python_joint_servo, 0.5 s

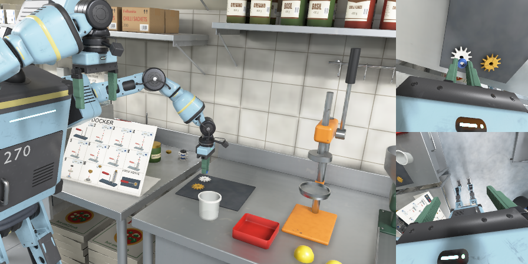R joints 136 13 -79 72 -63 115 -112, 429 -52 491, 0 0 -100, 0 -100 0, 110. L joints -48 137 -7 67 -17 45 154, 457 609 57, 0 1 -100, 7 -100 -1, 20. Torso joints 491. Base. Camera 1030 -729 684, -40 87 -29, 90 43 5
right.servo_j([2.378, 0.219, -1.375, 1.249, -1.104, 2.011, -1.947])
right.gripper.move(0.110)
left.servo_j([-0.836, 2.399, -0.130, 1.167, -0.303, 0.777, 2.696])
left.gripper.move(0.020)
torso.move(0.491)
base.move(0.000, 0.000, 0.000)

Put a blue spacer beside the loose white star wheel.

left.servo_j([-0.897, 2.392, -0.103, 1.139, -0.291, 0.755, 2.686])
left.gripper.move(0.000)
